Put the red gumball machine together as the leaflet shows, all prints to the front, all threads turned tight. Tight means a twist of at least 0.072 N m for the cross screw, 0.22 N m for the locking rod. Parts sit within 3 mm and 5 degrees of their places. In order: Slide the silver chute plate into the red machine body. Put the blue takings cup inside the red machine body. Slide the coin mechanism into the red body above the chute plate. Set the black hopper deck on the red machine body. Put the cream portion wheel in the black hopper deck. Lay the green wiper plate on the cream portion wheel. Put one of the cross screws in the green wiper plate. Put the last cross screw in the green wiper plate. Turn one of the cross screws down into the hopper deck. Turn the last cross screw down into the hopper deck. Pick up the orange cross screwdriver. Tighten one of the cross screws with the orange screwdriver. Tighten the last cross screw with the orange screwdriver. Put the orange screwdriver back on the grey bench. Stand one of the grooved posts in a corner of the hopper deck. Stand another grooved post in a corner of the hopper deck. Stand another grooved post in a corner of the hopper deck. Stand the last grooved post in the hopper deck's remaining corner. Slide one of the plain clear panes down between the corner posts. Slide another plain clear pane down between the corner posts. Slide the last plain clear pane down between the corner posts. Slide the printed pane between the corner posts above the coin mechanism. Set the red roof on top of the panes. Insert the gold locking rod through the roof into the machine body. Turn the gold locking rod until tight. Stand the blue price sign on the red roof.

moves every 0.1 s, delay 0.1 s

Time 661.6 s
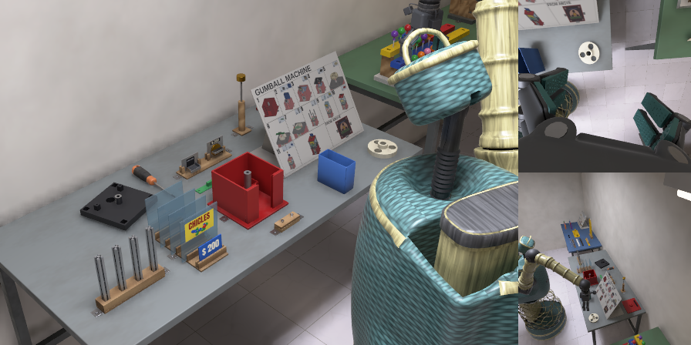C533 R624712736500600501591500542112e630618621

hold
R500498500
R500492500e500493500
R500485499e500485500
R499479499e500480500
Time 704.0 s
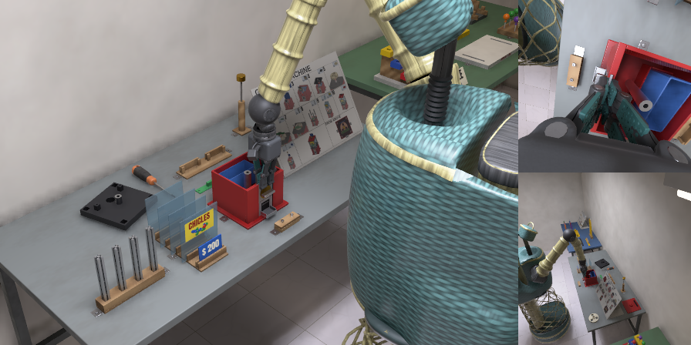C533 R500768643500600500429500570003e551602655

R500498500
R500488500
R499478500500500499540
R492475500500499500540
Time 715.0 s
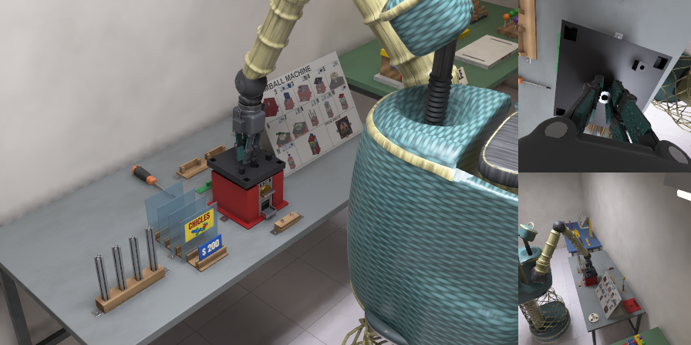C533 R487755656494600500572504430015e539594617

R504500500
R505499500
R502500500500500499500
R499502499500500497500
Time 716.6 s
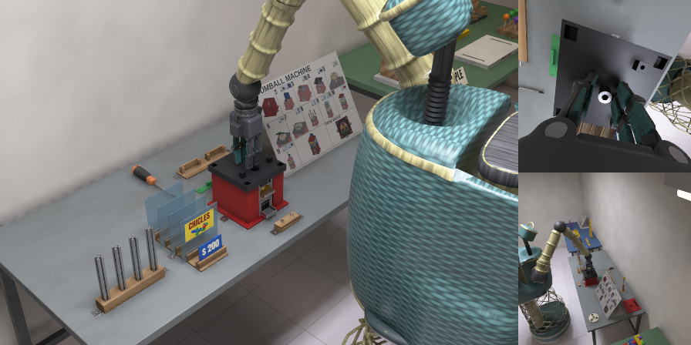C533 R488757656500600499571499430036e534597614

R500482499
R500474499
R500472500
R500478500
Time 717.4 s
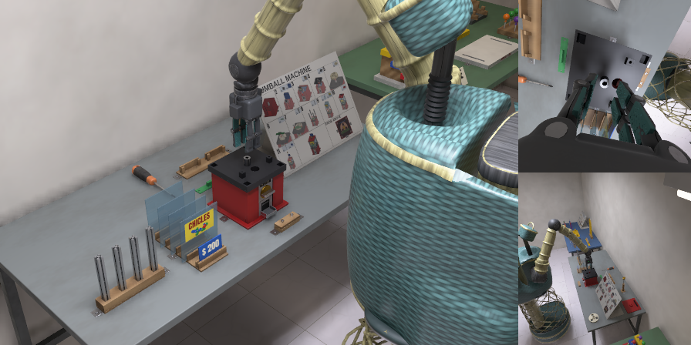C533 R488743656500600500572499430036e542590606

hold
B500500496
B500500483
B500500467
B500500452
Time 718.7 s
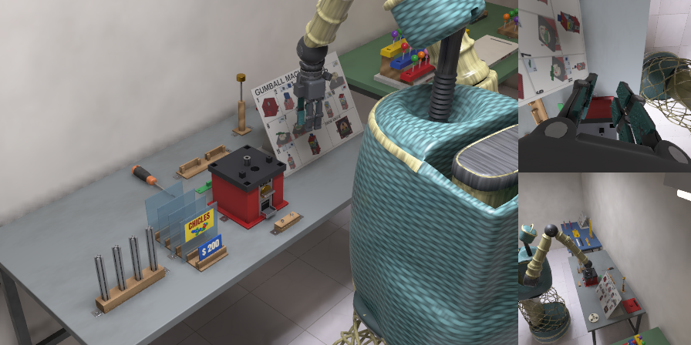C533 R535743685500600499544499410036e569590621

hold
hold
hold
R508504506500497500540
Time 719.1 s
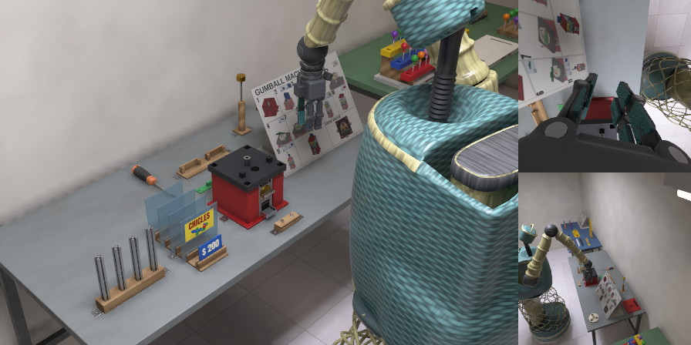C533 R534743685500600499544499410036e568590620

R518509512500494500540
R528514520500492500540
R535518525500490500538
R539520527500488500500
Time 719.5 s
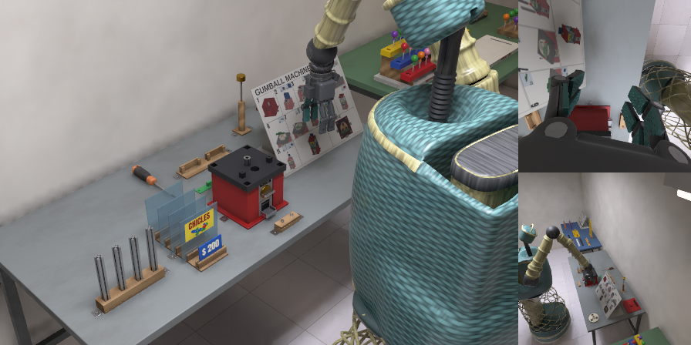C533 R543748692500600499552499415081e572591628

R540520528500487500500
R540520529501488500500
R541520529501488500500
R541520529501488500500
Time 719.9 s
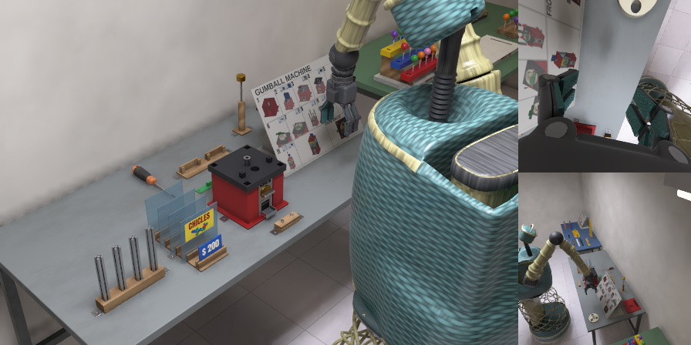C533 R561757705500600499568500426090e584595647

R541520528501488500500
R540520529501487499500e532515534
R540520529500487499500e533517533
R540520529500488500500
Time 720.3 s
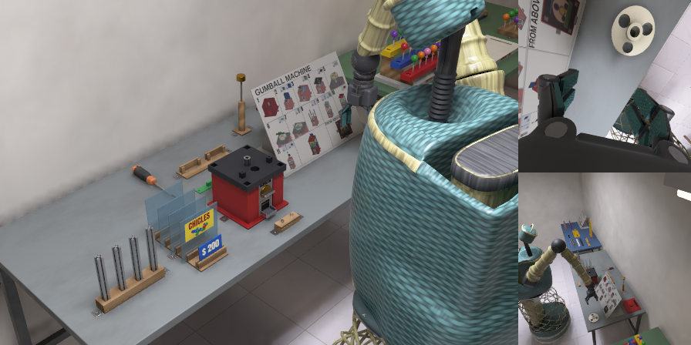C533 R581767719500600499582500443090e602603667

R540520528501488500500
R537518526501489500500
R532515523501490500500
R523511517501493500500
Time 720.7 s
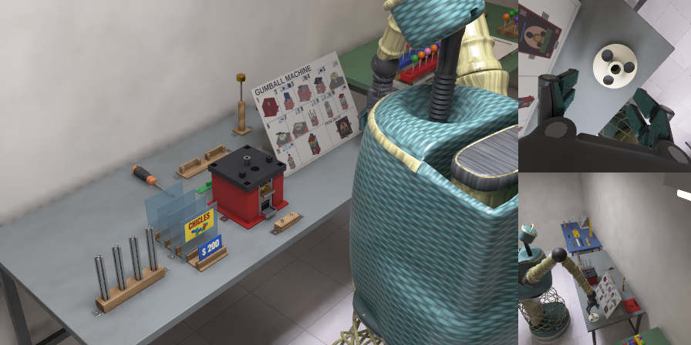C533 R596775730499600499590500456090e614609676

R514507510501495499500
R506503505
R501500501
hold
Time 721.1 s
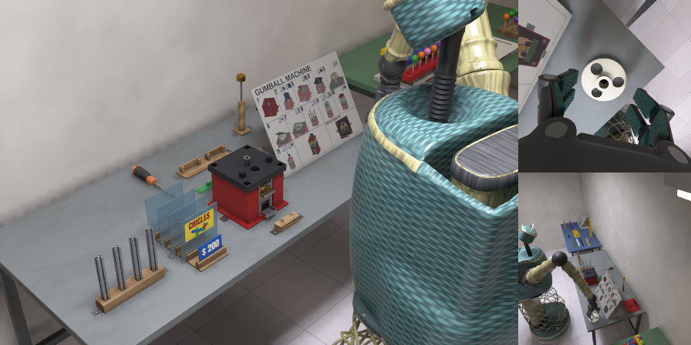C533 R602778734500600500593500462090e620613681

hold
hold
hold
hold
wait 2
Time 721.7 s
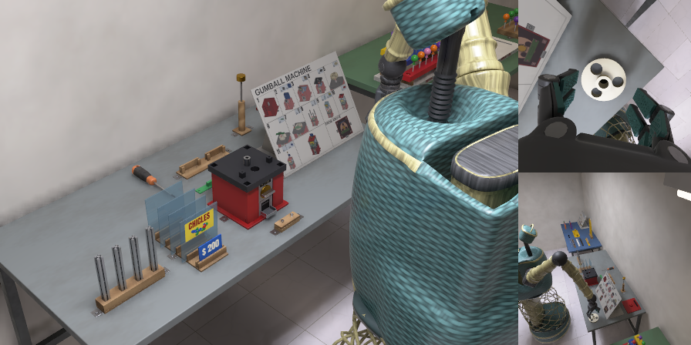C533 R602777734500600500593500462090e619613681

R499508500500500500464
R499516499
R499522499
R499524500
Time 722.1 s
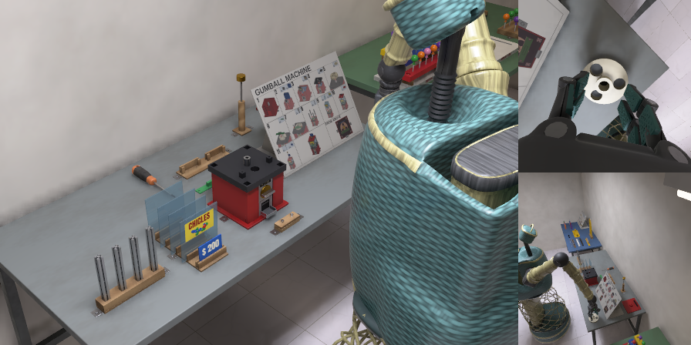C533 R602782734500600500593500462054e618616683

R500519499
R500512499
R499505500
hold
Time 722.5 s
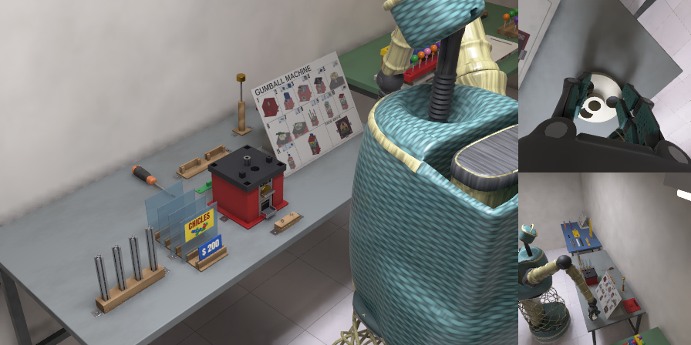C533 R601790734500600500593500462054e616622687

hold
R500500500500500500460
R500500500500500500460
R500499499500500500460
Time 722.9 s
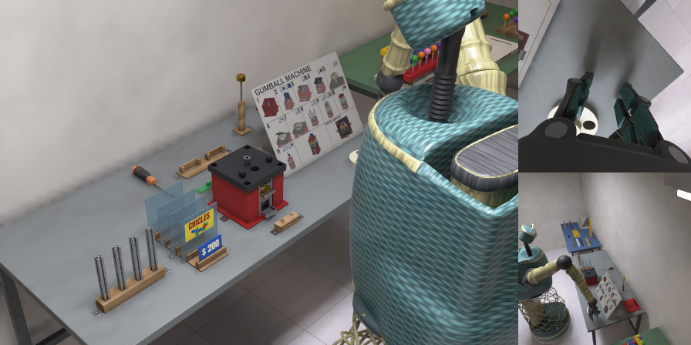C533 R601790734500600500593500462037e616622687

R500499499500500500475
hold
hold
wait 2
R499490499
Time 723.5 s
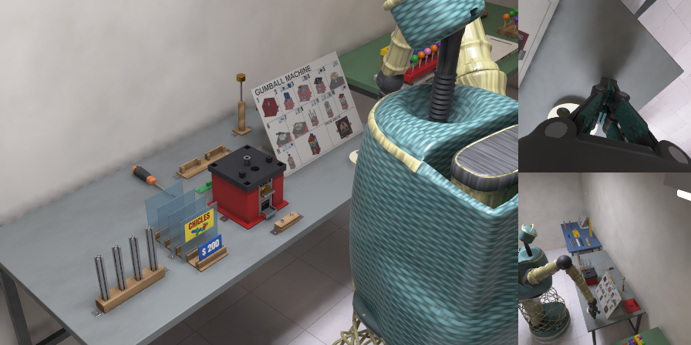C533 R601790734500600500593500462000e616622687

R499481499500500500540
R498480498500499500540
R496486496500497500540
R495492495500491500540
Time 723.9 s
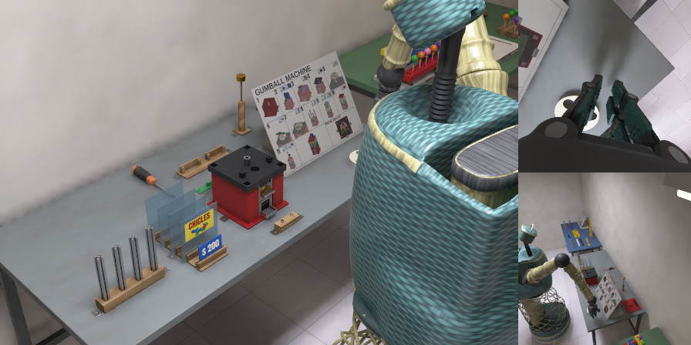C533 R601783733500600500593500463032e617618684

R494494494500484500540e509495497
R490494490500476500537
R486494487500469500500
R484495484500465500500
